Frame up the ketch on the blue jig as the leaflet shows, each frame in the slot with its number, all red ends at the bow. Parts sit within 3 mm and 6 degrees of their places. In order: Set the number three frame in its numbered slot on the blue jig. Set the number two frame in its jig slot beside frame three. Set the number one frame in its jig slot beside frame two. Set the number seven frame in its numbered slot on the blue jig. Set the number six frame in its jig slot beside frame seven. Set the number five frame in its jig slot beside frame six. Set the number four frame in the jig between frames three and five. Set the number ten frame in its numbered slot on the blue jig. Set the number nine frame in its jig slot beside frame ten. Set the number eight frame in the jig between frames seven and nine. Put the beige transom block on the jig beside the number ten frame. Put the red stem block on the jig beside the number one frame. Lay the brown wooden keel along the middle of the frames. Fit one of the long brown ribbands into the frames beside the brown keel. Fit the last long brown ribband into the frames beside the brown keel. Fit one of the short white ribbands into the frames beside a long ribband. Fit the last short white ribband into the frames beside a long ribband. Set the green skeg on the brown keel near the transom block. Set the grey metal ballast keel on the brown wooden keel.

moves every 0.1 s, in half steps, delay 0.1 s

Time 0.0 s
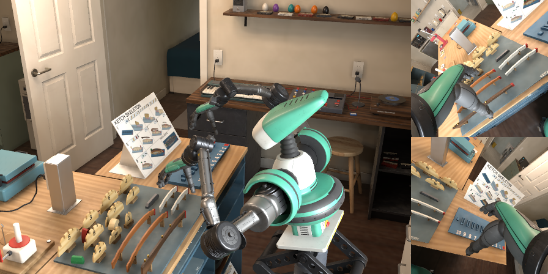C525 R499699704501600500412501548096t515488623i521606624m504606625r487607622l472604602e579679748 L476716620500600500588501452096t515512623i521394624m504394625r488393622l472396602e510716538

hold
R502496500 L502496500
R502488498e498496500 L502488498e500492500
R502478498e498490500 L502480498e502482498
R502470498e500478498 L502470498e504474499
R504464499e503470496 L502464498500500502500e504468501
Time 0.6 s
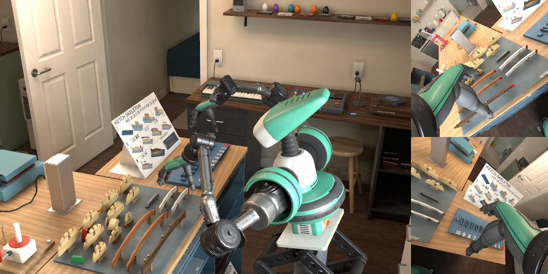C525 R499695704501600500412501548096t515488623i521606624m504606625r487607622l472604602e579676748 L476712619500600501588501452096t515512623i521394624m504394625r488393622l472396602e510713538

R502456498502500502500e507462493 L502456500e504458499
R502452500e504462491 L502452500e495466507
R500452500e504462491 L500450500e492470511
R498454500e504460491 L500454502e497468507
R500460500e505460493 L500458500e504462503
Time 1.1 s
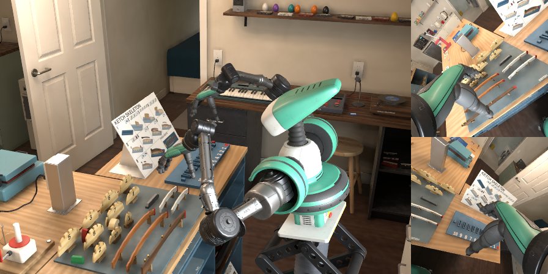C525 R500682703500600500412499548096t515488623i521606624m504606625r487607622l472604602e580666745 L476699619499600501588501452096t515512623i521394624m504394625r488393622l472396602e509703540

R502456500e507458493 L500456500e506460501
R502456500e507456493 L502456500e506458499
R500454500e508456491 L502454500e506458501
R498458500e505458493 L500458500e506460501
R498460500e505458493 L498458502e506460501
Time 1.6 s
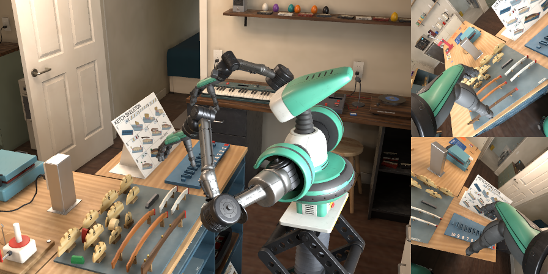C525 R500670703500600501412499548096t515488623i521606624m504606625r487607622l472604602e582654743 L476687619499600501588501452096t515512623i521394624m504394625r488393622l472396602e510692541

R500456500e507456493 L498458502e506458501
R500456500e507456493 L500454500e504458501
R500458500e505460493 L502458500e504460501
R500462500e503464494 L500462500e504466503
R500460502e503462494 L498460500e504464503
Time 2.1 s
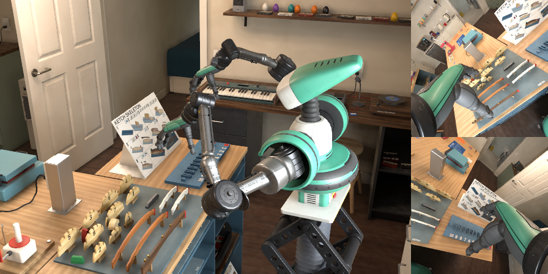C525 R500659703500600500412499548096t515488623i521606624m504606625r487607622l472604602e583643741 L476676619499600500588501452096t515512623i521394624m504394625r488393622l472396602e511681542

R500460502e505458495 L498458500e504460501
R500460500e503460494 L502458502e502460502
R500460500498500500500e503462494 L502460502e504462503
R500464500e503462496 L500464500e504464501
R500464502e503462496 L498464500e504462499
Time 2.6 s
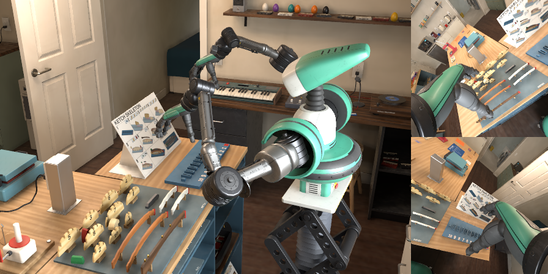C525 R500648704500600500412500548096t515488623i521606624m504606625r487607622l472604602e584632740 L476665620499600501588501452096t515512623i521394624m504394625r488393622l472396602e511670543

R500464502e501464496 L498464500e504462499
R500464500e501464496 L500464500e502466502
R500462500e501462496 L500462500e502466502
R500462500e499462496 L500462500e502464502
R500462500e498464498 L500462500e502464502
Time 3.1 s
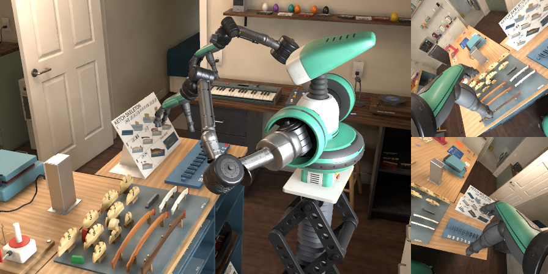C525 R499638704500600500412500548096t515488623i521606624m504606625r487607622l472604602e585622739 L476655620499600501588501452096t515512623i521394624m504394625r488393622l472396602e512661543

R498462500500500498500e498462498 L500460502e499462504
R498460502e498460498 L500458502e500460502
R500464502e500462500 L500464500e502460498
R500470500e502468502 L500472500e505464495
R500478500e499476504 L500478500e505472497
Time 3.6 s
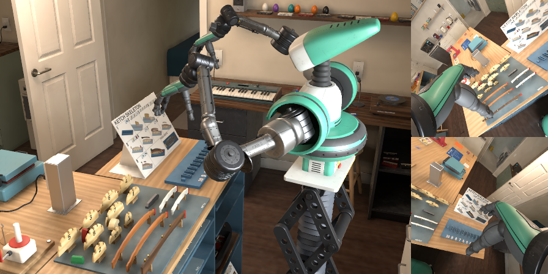C525 R499628704501600500412501548096t515488623i521606624m504606625r487607622l472604602e584612739 L476645620499600500588501453096t515512623i521394624m504394625r488393622l472396602e512650543

R500486500 L500486500e502486498
hold
hold
hold
hold
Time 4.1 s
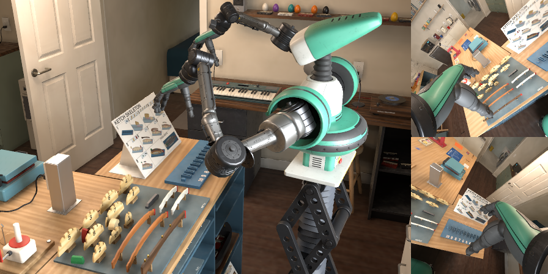C525 R499627704501600500412501548096t515488623i521606624m504606625r487607622l472604602e584611739 L475644620499600501588501453096t515512623i521394624m504394625r488393622l472396602e513649543

hold
hold
Rr500498500
Ri501500500m501500500r500475500l501490505
Ri502500500m502500500r501445484l504460505
Ri502500500r502442458l507438483
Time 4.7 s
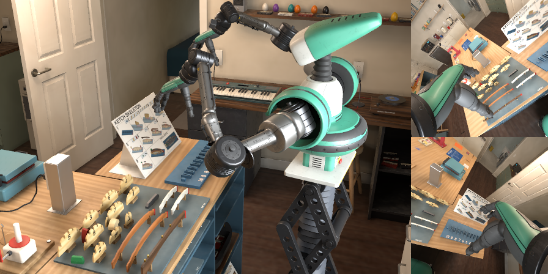C525 R499627704501600500412501548096t515488623i522605624m505606625r488576620l473588609e584611739 L475644620499600501588501453096t515512623i521394624m504394625r488393622l472396602e513649543

Rr502464448l506450456
Rr501489463l503478457
Rr501499485l500499478
Rl500500494
Rt500503501i500494501m500497500r500500499l500501496 L501498496
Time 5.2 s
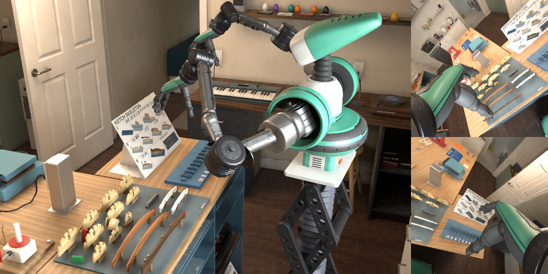C525 R499627704501600500412501548096t515488623i523606624m506606625r490540567l478539563e584610739 L475644620499600501588501453096t515512623i521394624m504394625r488393622l472396602e513649543

Rt500509501i500488501m500491500 L503502484500494500500
Rt500512501i500486501m500488500 L506506469498488498500
Rt500512500i501488500m500488500 L508508449498482498500
Rt500511500i501489500m500488500 L510508439500480498500
Rt500512500i500489500m501488500 L509506451500484500500
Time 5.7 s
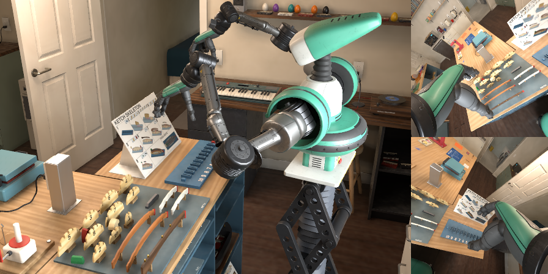C525 R499627704501600500412501548069t515503624i524586626m506590625r490540566l478540560e584611739 L477646610500600500593500463096t515512623i521394624m504394625r488393622l472396602e522644533

Rt500514500i500489500m501488500 L508504471500490500500
Rt500512500i500488500m500488500 L502502488
Rt500510500i500489500m500488500 L498500498
Rt500509500i500494500m500493500
Rt500502500i500497500m500495500
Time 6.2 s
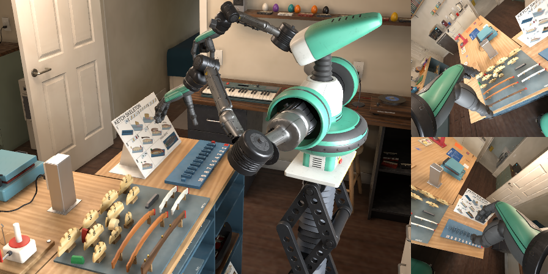C525 R499627704501600500412501548034t515521624i524569626m506572625r490540566l478540560e584610739 L477646606500600500595500467096t515512623i521394624m504394625r488393622l472396602e528638528

Rt500503500m500497500
Ri500498500m500498500 B500500501
Rt500501500i500499500 B501502507
Rt500502500i500501500 B503505516
Ri500501500m500499500 B505508527
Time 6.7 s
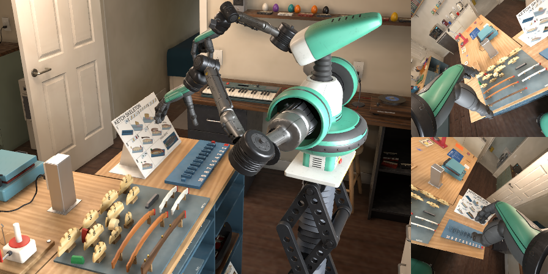C525 R497626702501600500411501546030t515524625i524568626m506569625r490540566l478540560e581610738 L478646603500600500595500470096t515512623i521394624m504394625r488393622l472396602e530638526

B507511536
B508514545
B509517554
B510519562
B511521568
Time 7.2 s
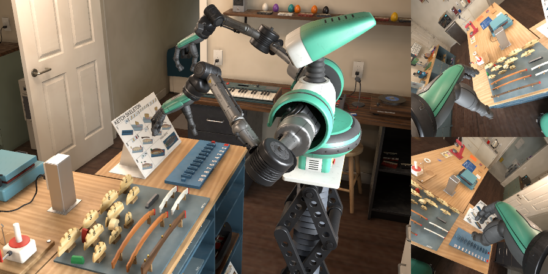C525 R479627677501600500404501529028t515525625i524569626m506568625r490540566l478540560e555610728 L477646577500600500599500487096t515512623i521394624m504394625r488393622l472396602e543638510

B512523572
B513524576
B513525579
B513525581
B513525581
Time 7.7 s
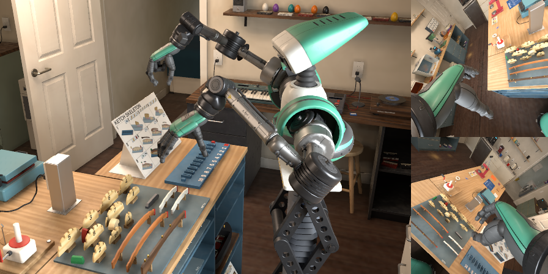C525 R460627632501600500400501501028t515525625i524569626m506568625r490540566l478540560e519610703 L487646535500600500599500516096t515512623i521394624m504394625r488393622l472396602e570638490

B513524579
B513524576
B512522572
B511521567
B510518560
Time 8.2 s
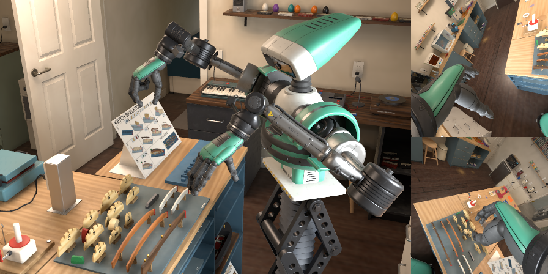C525 R456627584501600501404501473028t515525625i524569626m506568625r490540566l478540560e492610670 L508646499500600500590500543096t515512623i521394624m504394625r488393622l472396602e600638479

B509516552
B508513544
B506511535
B504508525
B503505515
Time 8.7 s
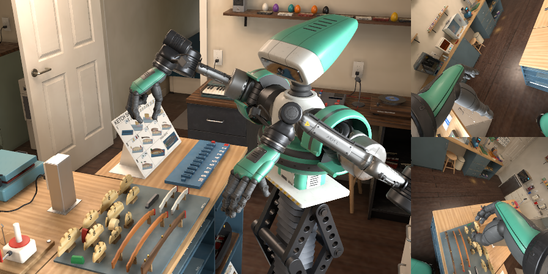C525 R459627560501600501409501459028t515525625i524569626m506568625r490540566l478540560e482610651 L523646483500600500583500555096t515512623i521394624m504394625r488393622l472396602e615638477

hold
hold
hold
hold
hold
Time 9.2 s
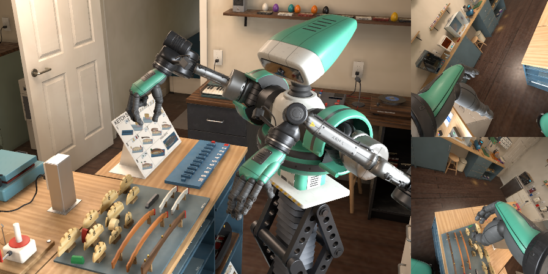C525 R459626558501600500409501458028t515525625i524569626m506568625r490540566l478540560e481610647 L525646482500600500582500557096t515512623i521394624m504394625r488393622l472396602e618638477

hold
hold
R502502498498500498500
R507508493495500493500
R515514486492500488500
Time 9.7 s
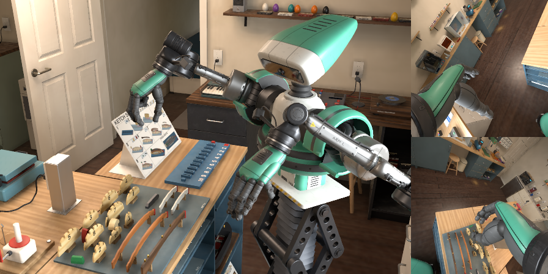C525 R460627557503600499409502458028t515525625i524569626m506568625r490540566l478540560e481611647 L525646482500600500582500557096t515512623i521394624m504394625r488393622l472396602e618638477

R522520478487500481500
R532524471484500475500
R539528465480502468500
R548528462477504461500
R554528459474504452500
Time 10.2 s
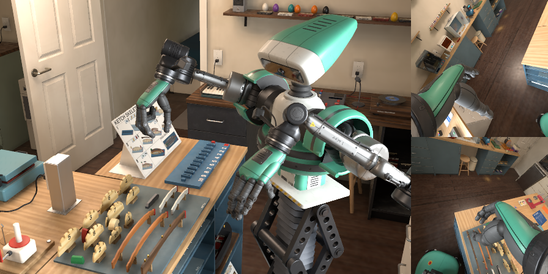C525 R470634548528595483411518458028t515525625i524569626m506568625r490540566l478540560e478618646 L525646482500600500582500557096t515512623i521394624m504394625r488393622l472396602e618638477

R561524459474506444500e485554491
R567516460473510436500e485562491
R570508462475512428500e487568492
R569496466476514420500e491570496
R564484471478518410500e494576499
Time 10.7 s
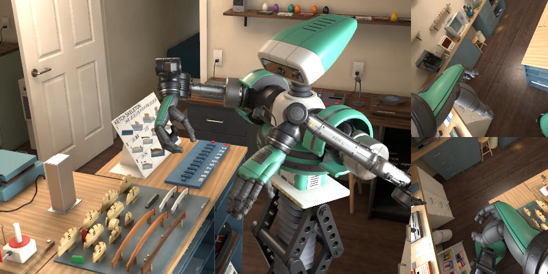C525 R490636536573555459431558457028t515525625i524569626m506568625r490540566l478540560e475634643 L525646482500600500582500557096t515512623i521394624m504394625r488393622l472396602e619638477

R555472480482520401500e498582500
R541460487487520394500e503588505
R518440489487522386500e507582503
R489414484483528385500
R461396478482532393500
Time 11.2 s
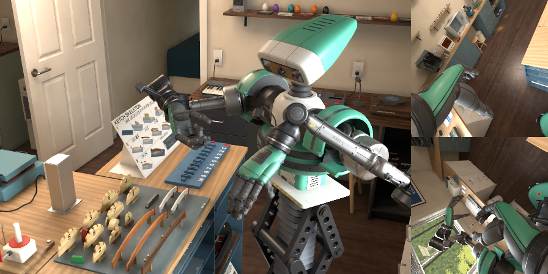C525 R498618530573468439500588453028t515525625i524569626m506568625r490540566l478540560e476655644 L525646482500600500582500557096t515512623i521394624m504394625r488393622l472396602e618638477

R443390481480534401500e506526503
R428394493480530401500e505520507
R413404506479526396500e505518507
R401418518475520394500e505520507
R389434530472516391500e505520505
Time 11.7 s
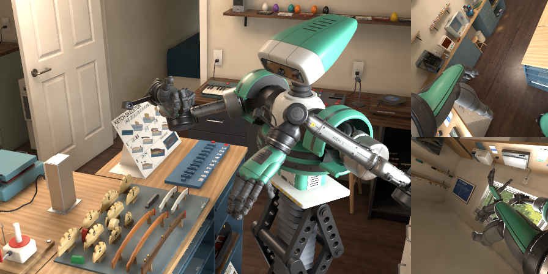C525 R475590529497420440556549433028t515525625i524569626m506568625r490540566l478540560e477660645 L525646482500600500582500557096t515512623i521394624m504394625r488393622l472396602e618638477

R383452539470512391500e506520503
R381470549466508390500
R382490555462504391500
R383512559459502395500e507522503
R391530561454504398500e507520505
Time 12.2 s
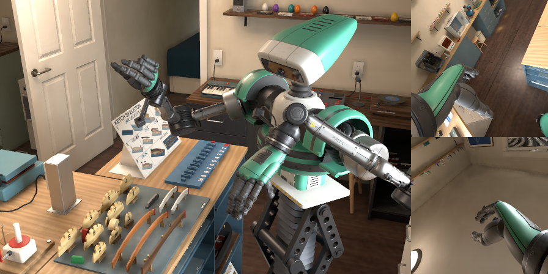C525 R440585543422450464558461428028t515525625i524569626m506568625r490540566l478540560e478665646 L525646482500600500582500557096t515512623i521394624m504394625r488393622l472396602e618638477

R400542565451506403500e507520503
R411556565448506407500e507518503
R418570566448508411500e507518505
R413590573449518415500e507518505
R387626593454532412500e509522506
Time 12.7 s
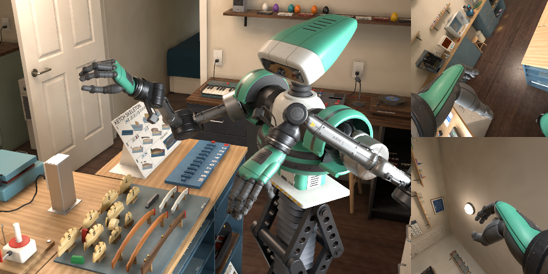C525 R414605561404516479494408460028t515525625i524569626m506568625r490540566l478540560e480670648 L525646482500600500582500557096t515512623i521394624m504394625r488393622l472396602e618638477

R362672618461544407500e513526508
R360710638469550405500e514528511
R384722641480548413500
R419712629490542425500
R452696615494536436500
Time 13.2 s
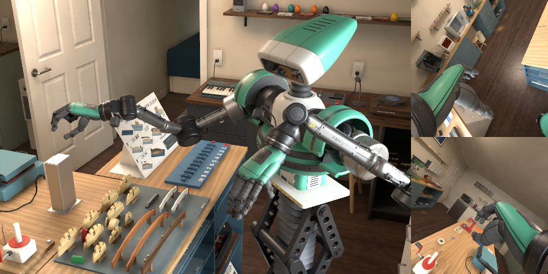C525 R385661596440580500420440501028t515525625i524569626m506568625r490540566l478540560e484678651 L525646482500600500582500557096t515512623i521394624m504394625r488393622l472396602e618638477

R476678603493530442500
R495660593492526448500
R507640581492524454500
R516622568495522460500
R520600555496518467500
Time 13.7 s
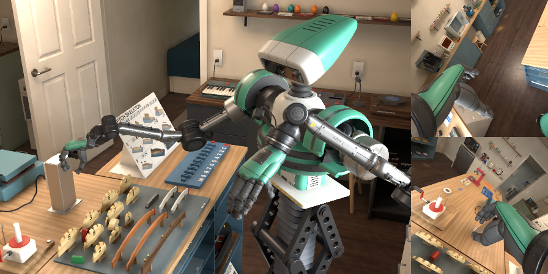C525 R385703620483599502405483526028t515525625i524569626m506568625r490540566l478540560e488683654 L525646482500600500582500557096t515512623i521394624m504394625r488393622l472396602e618638477

R520578544497514475500
R518558532495510481500
R514538521499506486500
R508520512500504492500
hold
